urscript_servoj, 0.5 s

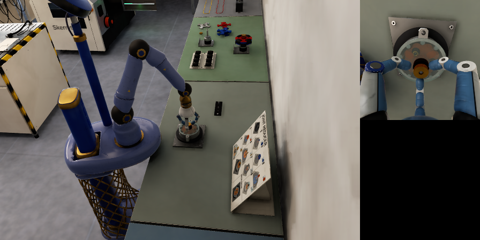R joints -26 21 -17 131 12 30 43, 393 64 83, 0 0 -100, 72 -70 0, 39, tips 0 -28 132, 24 14 132, -23 13 132. Torso joints 586. Base. Camera 257 -1249 1249, 5 76 -65, 98 -15 -9
servoj([-0.4452, 0.3664, -0.2887, 2.2840, 0.2172, 0.5163, 0.7576])
rq_move(185)
set_thumb([0.000, -0.028, 0.132])
set_index([0.024, 0.014, 0.132])
set_middle([-0.023, 0.013, 0.132])
set_torso([0.586])
set_base([0.000, 0.000, 0.0000])

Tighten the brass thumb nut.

servoj([-0.1902, 0.3497, -0.0063, 2.2869, 0.0150, 0.4995, -0.1886])
set_middle([-0.024, 0.013, 0.133])
